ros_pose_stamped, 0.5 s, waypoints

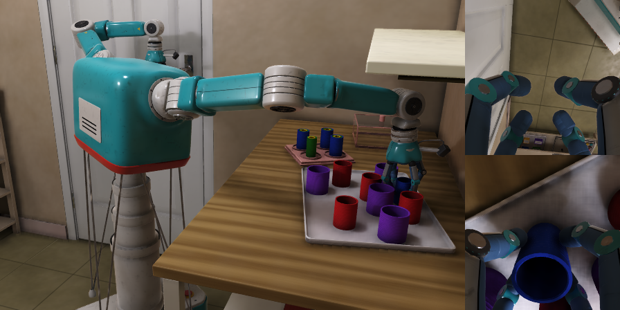R 404 -737 43, 8 -9 -99, -90 42 -11, 39, tips 0 -26 123, 27 0 123, 0 26 123, -28 0 123. L 302 385 161, -1 0 -100, 0 -100 0, 31, tips 0 23 123, 22 0 123, 0 -22 123, -22 0 123. Base. Camera -526 -1283 474, 56 76 -33, 81 -59 1
right_pose: {position: {x: 0.4040, y: -0.7367, z: 0.0434}, orientation: {x: -0.537, y: 0.842, z: -0.058, w: 0.010}}
right_gripper: {position: 0.0392}
right_thumb: {thumb_x: 0.0000, thumb_y: -0.0262, thumb_z: 0.1234}
right_index: {index_x: 0.0275, index_y: 0.0000, index_z: 0.1232}
right_middle: {middle_x: 0.0000, middle_y: 0.0263, middle_z: 0.1234}
right_ring: {ring_x: -0.0276, ring_y: 0.0000, ring_z: 0.1231}
left_pose: {position: {x: 0.3023, y: 0.3846, z: 0.1610}, orientation: {x: -1.000, y: 0.000, z: 0.003, w: 0.001}}
left_gripper: {position: 0.0314}
left_thumb: {thumb_x: 0.0000, thumb_y: 0.0226, thumb_z: 0.1229}
left_index: {index_x: 0.0222, index_y: 0.0000, index_z: 0.1229}
left_middle: {middle_x: 0.0000, middle_y: -0.0222, middle_z: 0.1229}
left_ring: {ring_x: -0.0222, ring_y: 0.0000, ring_z: 0.1229}
base: {forward: 0.0000, left: 0.0000, turn_left: 0.000}

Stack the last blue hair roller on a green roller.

right_pose: {position: {x: 0.4030, y: -0.7365, z: 0.0709}, orientation: {x: -0.536, y: 0.842, z: -0.058, w: 0.010}}
right_gripper: {position: 0.0203}
right_thumb: {thumb_x: 0.0000, thumb_y: -0.0165, thumb_z: 0.1201}
right_index: {index_x: 0.0149, index_y: 0.0000, index_z: 0.1189}
right_middle: {middle_x: 0.0000, middle_y: 0.0124, middle_z: 0.1183}
right_ring: {ring_x: -0.0153, ring_y: 0.0000, ring_z: 0.1188}
left_pose: {position: {x: 0.3023, y: 0.3847, z: 0.1612}, orientation: {x: -1.000, y: 0.000, z: 0.003, w: 0.001}}
left_gripper: {position: 0.0319}
left_thumb: {thumb_x: 0.0000, thumb_y: 0.0227, thumb_z: 0.1229}
left_index: {index_x: 0.0231, index_y: 0.0000, index_z: 0.1226}
left_middle: {middle_x: 0.0000, middle_y: -0.0231, middle_z: 0.1226}
left_ring: {ring_x: -0.0230, ring_y: 0.0000, ring_z: 0.1226}
